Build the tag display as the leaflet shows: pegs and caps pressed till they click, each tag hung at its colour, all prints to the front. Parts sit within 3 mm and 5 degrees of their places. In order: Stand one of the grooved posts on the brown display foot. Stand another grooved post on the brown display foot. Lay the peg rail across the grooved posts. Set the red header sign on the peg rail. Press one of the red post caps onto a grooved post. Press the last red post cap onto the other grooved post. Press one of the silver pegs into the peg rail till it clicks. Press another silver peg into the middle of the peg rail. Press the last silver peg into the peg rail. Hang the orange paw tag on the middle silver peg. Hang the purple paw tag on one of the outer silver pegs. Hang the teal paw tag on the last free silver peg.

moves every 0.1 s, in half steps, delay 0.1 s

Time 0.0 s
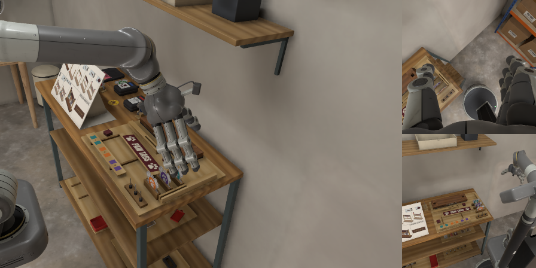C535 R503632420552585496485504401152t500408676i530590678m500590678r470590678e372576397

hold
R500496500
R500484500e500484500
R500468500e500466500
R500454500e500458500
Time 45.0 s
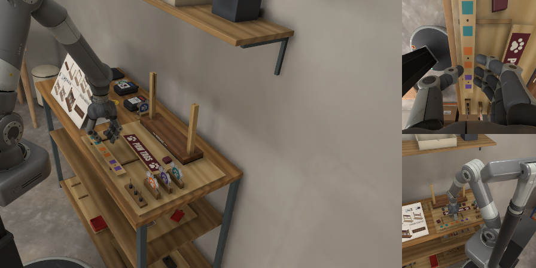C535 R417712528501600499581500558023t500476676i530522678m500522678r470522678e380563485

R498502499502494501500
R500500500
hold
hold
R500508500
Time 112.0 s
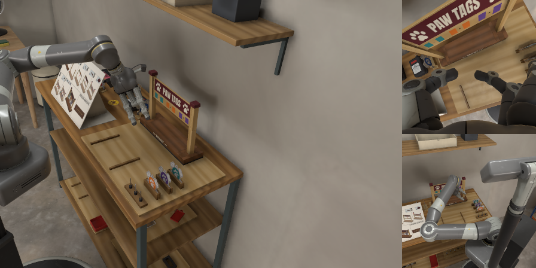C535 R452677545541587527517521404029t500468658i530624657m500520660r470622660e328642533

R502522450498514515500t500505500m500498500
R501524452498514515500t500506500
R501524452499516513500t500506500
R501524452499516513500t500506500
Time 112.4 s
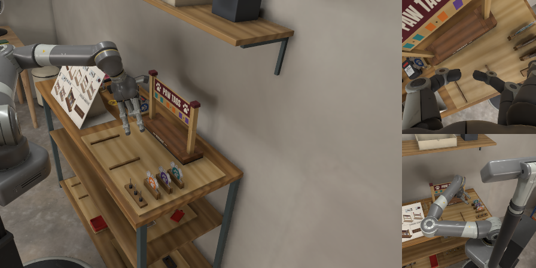C535 R452682534534591522503522403021t500474658i530624657m500518660r470622660e332637534

R501524452498516515500t500505500e530490509
R503524453498516515500t500500499
R504526451496516514500t500503498i500498502m500493497r500502498
R501526452496516514500t500503500i500501500m500500501r500503497
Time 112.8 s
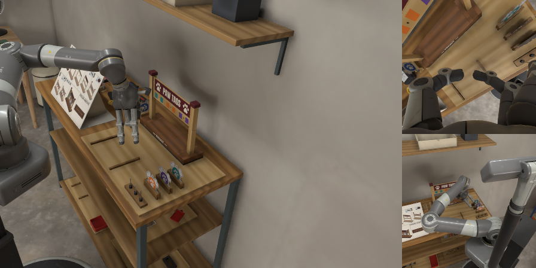C535 R452688523526595517489521403017t500477657i530624657m500517659r470621660e339635536

R501524452497516512500t500504499i500498502m500495498r500502498
R503524453497516512500t500501501i500501500m500503501r500505496
R501526452496516514500
R503526453497516512500t500500501r500504497
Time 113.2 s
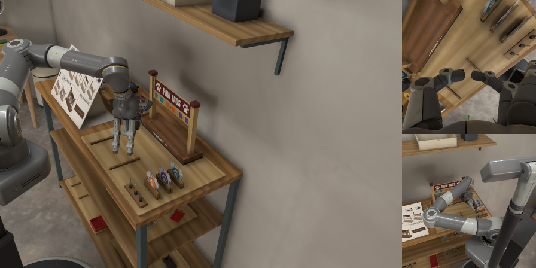C535 R452694512518597512475517405013t500480658i530625657m500516659r470624658e346632537

R503526453496516511500e538506507
R501526452496516511500e538508507
R501528452496516511500e541508506
R503528453496514511500
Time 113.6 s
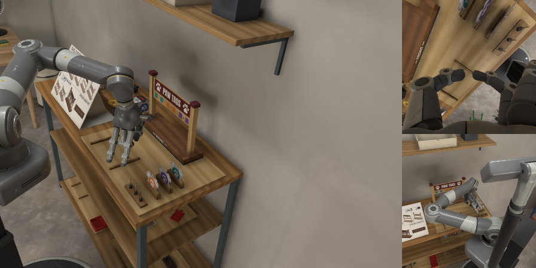C535 R452700502511599508462512408015t500480658i530624658m500517660r470624658e355633538

R503528453494514510500
R502528454494516510500
R502528454494514510500
R502528454495512509500
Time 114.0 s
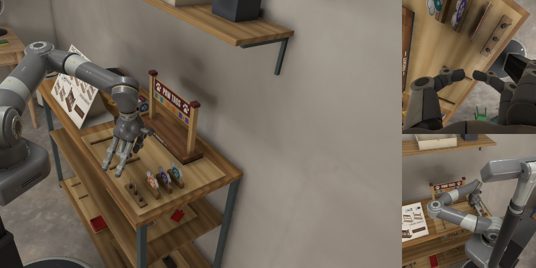C535 R453706491504600503452505413015t500480658i530624658m500518660r470624658e365634539

R502530454496512507500
R501532456497508505500
R500532461496504502500e531530500
R499530467497502501500
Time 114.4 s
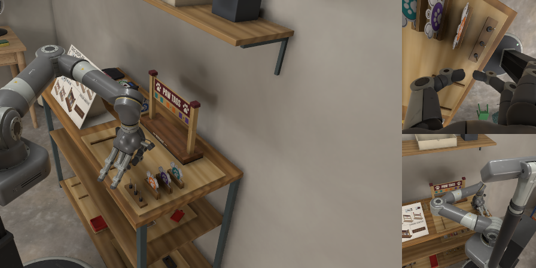C535 R453713482500600501446500416015t500480658i530624658m500518660r470624658e373638539

R499524474
R500516484
R501510491
hold
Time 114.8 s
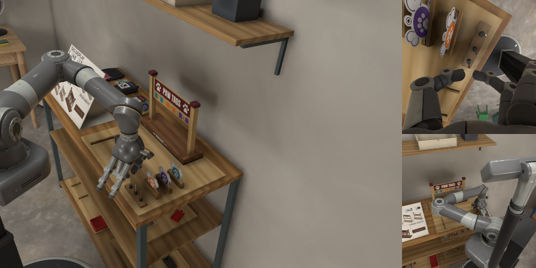C535 R453717478500600500446500416015t500480658i530624658m500518660r470624658e376641539

hold
hold
R500506500
R500514500
R500522500500502500500
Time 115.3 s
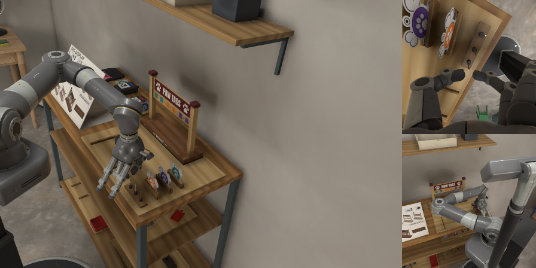C535 R453718477500600500446500416015t500480658i530624658m500518660r470624658e376642539

R500530500
R500534500
R500534500
R500528500
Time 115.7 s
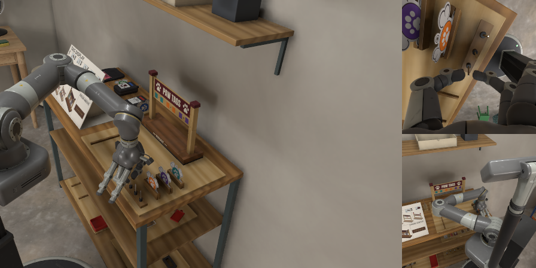C535 R453725478500600500445500416015t500480658i530624658m500518660r470624658e376645539

R500520500e501520503
R500512500e500516500
R500508500e500508500
Re500502500
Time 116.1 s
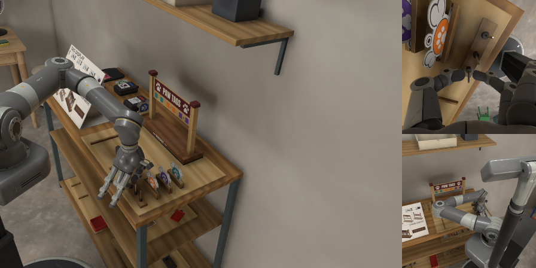C535 R453729478500600500445500416015t500480658i530624658m500518660r470624658e376648539

hold
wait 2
Rt500506500m500495500
hold
Rm500495500
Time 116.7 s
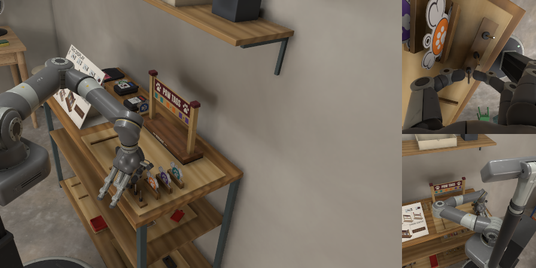C535 R453729478500600500445500416010t500482658i530624658m500515660r470624658e376648539

Rt500504500m500495500
Rt500503500m500495500
Rt500504500m500495500
Rt500503497i500500499m500493496r500500499
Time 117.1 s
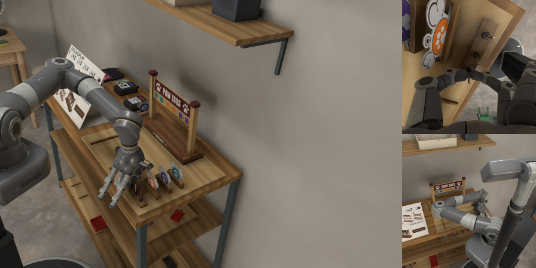C535 R453729478500600500445500416001t500486658i530624658m500510660r470624658e376648539

Rt500513490i500498502m500479484r500497502
Rt500521483i500494505m500467471r500494505
Rt500523482i500493506m500465469r500494505
Rt500523483i500492506m500464470r500494504
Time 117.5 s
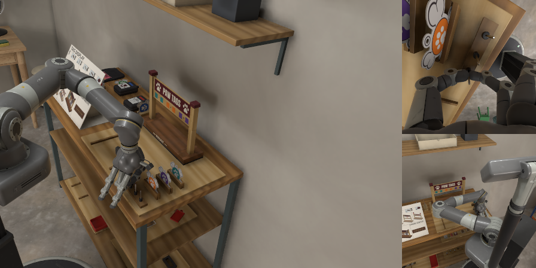C535 R453729478500600500445500416000t500488656i530618663m500509658r470616665e376648539

Ri500494505r500495503
Ri500495503m500464469r500496503
Ri500496503r500493505
hold
